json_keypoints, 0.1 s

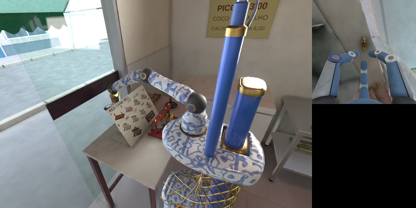R 677 -34 60, 0 0 -100, 63 -78 0, 26, tips 0 -21 146, 18 11 147, -18 10 147. Base. Camera -73 686 772, 41 -75 -53, -89 -46 -4
{"arm": {"points": [677.2, -33.5, 179.8, 662.9, -16.2, 59.7, 691.6, -51.9, 59.9], "thumb": [0.0, -21.2, 146.4], "index": [18.2, 10.7, 146.6], "middle": [-17.8, 10.1, 146.8]}, "base": [0.0, 0.0, 0.000]}

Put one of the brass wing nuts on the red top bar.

{"arm": {"points": [677.1, -33.6, 180.3, 662.8, -16.2, 60.2, 691.6, -52.1, 60.4], "thumb": [0.0, -21.8, 147.0], "index": [18.4, 10.9, 146.7], "middle": [-18.1, 10.3, 146.9]}, "base": [0.0, 0.1, 0.000]}
